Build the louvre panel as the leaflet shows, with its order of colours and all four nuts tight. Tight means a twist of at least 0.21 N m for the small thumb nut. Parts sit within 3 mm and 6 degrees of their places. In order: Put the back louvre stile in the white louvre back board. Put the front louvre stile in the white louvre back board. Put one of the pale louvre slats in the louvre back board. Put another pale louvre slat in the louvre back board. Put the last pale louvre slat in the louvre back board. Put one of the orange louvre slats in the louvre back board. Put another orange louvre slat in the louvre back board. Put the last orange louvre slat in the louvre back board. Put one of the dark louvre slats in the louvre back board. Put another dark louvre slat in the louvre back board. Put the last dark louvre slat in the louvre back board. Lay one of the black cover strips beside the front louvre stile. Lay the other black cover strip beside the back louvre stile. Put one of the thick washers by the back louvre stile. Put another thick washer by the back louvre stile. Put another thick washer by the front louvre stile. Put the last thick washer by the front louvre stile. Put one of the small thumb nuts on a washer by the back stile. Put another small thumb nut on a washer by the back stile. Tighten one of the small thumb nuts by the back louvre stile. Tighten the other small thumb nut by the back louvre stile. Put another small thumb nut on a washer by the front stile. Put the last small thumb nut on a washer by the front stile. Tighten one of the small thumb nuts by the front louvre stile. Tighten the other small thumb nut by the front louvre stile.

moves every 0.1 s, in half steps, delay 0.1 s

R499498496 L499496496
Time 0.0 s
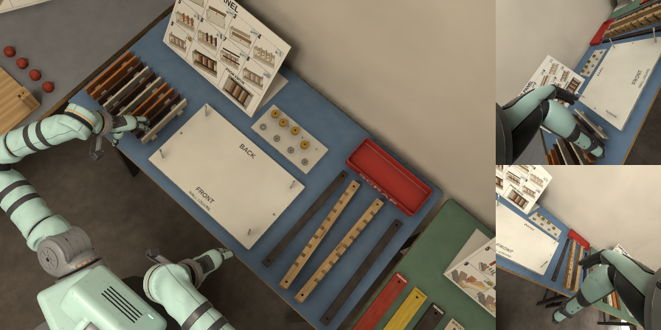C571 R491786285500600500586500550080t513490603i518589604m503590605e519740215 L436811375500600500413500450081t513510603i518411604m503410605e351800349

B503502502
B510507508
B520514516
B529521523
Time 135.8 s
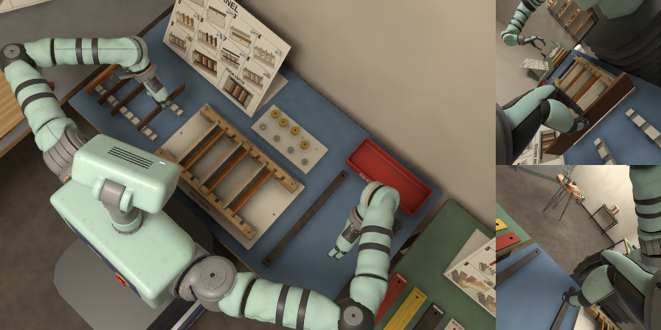C571 R576815300500600500433500426035t513515604i518563605m503563606e566760252 L454833407499600502426498567000t513469604i513452605m505462555e367784415

L583496428520500520500
L583494426520500520500
L583494426519500521500
L581496426518500519500
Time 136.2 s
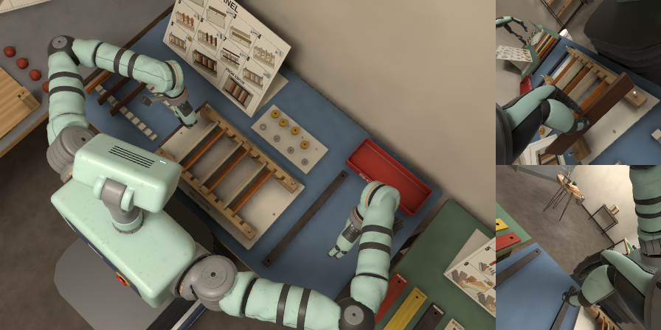C571 R576815300500600500433500426035t513515604i518563605m503563606e566760252 L472833392482597517428475565000t513469604i513452605m505462555e396790426

L581496426520498518500
L577500429518498519500
L560514445513500514500e615496462
L538528464510500508500e571516469
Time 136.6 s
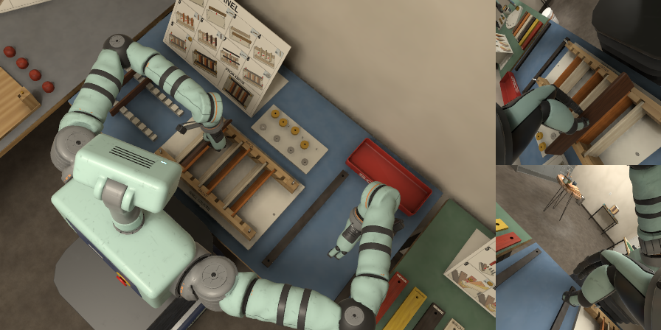C571 R577815300500600500433500426035t513515604i518563605m503563606e566760252 L490833377466589531434454560000t513469604i513452605m505462555e433785423

L515540483
L501546496
L496542501
L496532501
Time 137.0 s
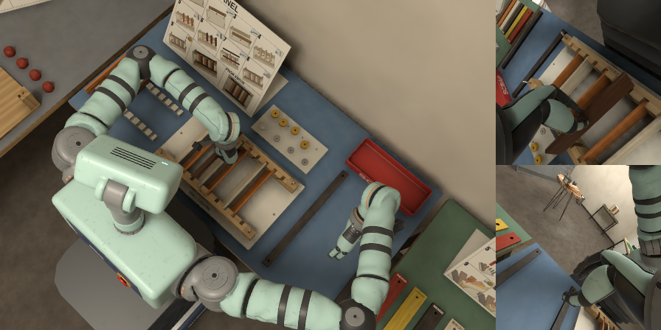C571 R577815300500600501433500426035t513515604i518563605m503563606e566760252 L495840372462586535436448557000t513469604i513452605m505462555e442790419

L498516498500500500500
L500504498
hold
hold
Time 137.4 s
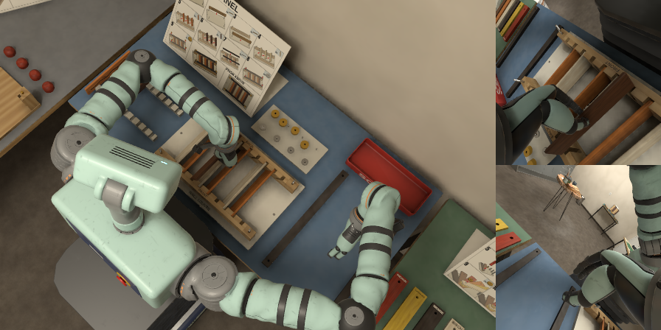C571 R577815300500600501433500426035t513515604i518563605m503563606e566760252 L495846372462586535436449558000t513469604i513452605m505462555e442793418

hold
hold
L496496501
hold
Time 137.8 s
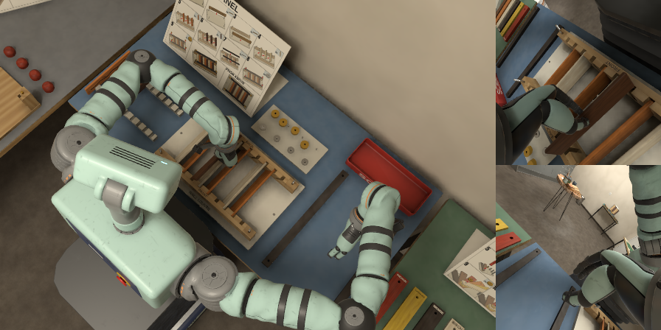C571 R577815300500600500433500426035t513515604i518563605m503563606e566760252 L495846372462586535436449558000t513469604i513452605m505462555e442793418

L496496501
hold
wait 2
L496504499502500502500
L496510499504498501500
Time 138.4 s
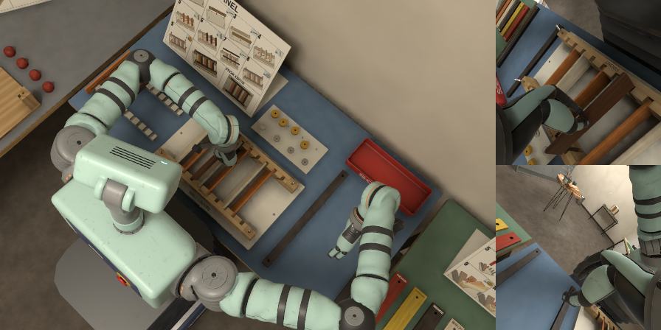C571 R577815300500600500433500426035t513515604i518563605m503563606e566760252 L495846373462586535436449558000t513469604i513452605m505462555e442793418

L498512498
L496512499
L494510501
L493508504
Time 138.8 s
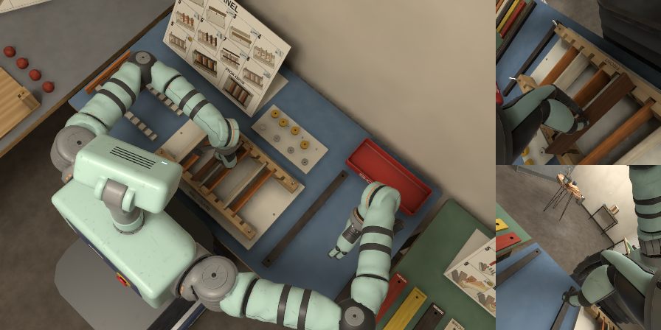C571 R577815300500600501433500426035t513515604i518563605m503563606e566760252 L495849373461585536436447556000t513469604i513452605m505462555e442795418

L493508504
L493506504
L495502503
hold
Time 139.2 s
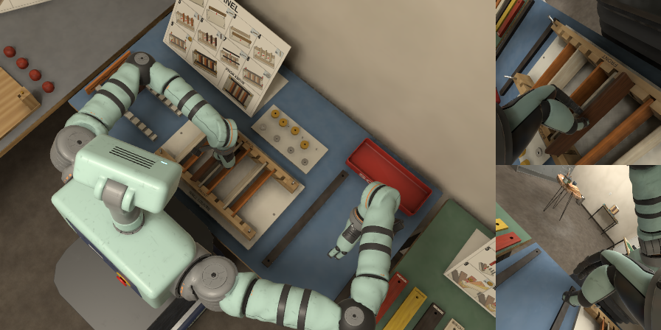C571 R577815300500600501433500426035t513515604i518563605m503563606e566760252 L494851373461585536436447556000t513469604i513452605m505462555e441796418

hold
L496500501497500496500
L493502506492500491500
L489506508485502487500
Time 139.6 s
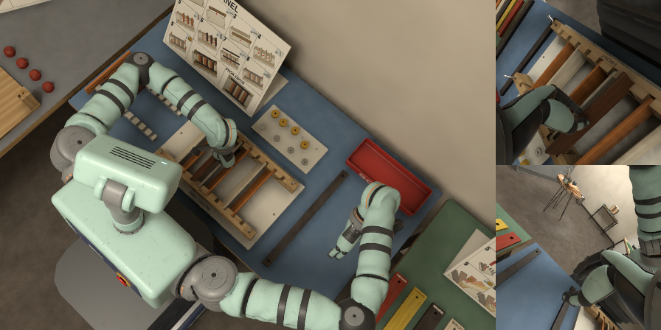C571 R577815300500600501433500426035t513515604i518563605m503563606e566760252 L494852374462586535436448556000t513469604i514452605m505462555e440797418

L486510511482502481500
L486512511484500483500e442542506
L488514511489500488500
L487514509
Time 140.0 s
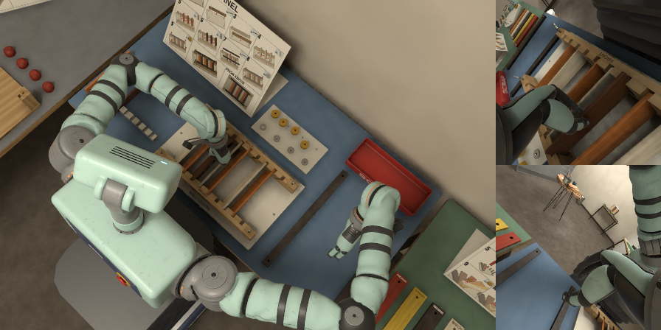C571 R577815300500600500433500426035t513515604i518563605m503563606e566760252 L492854376473593525431463562000t513469604i513452605m505463555e428804421

L489514506498500498500t500496499i501505499
L493508504t500499500i500502500
Lt500501500i500500499
Lt500502500i500499499
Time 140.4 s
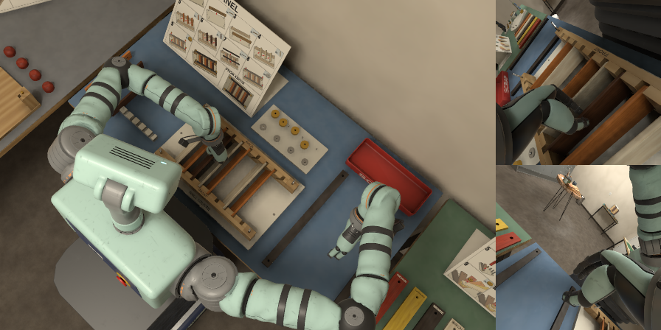C571 R577815300500600501433500426035t513515604i518563605m503563606e566760252 L490858377476594523430467563000t513469604i513452606m505463555e423808421

Lt500502500i500498500
Lt500502500i500498500
Lt500502500
hold
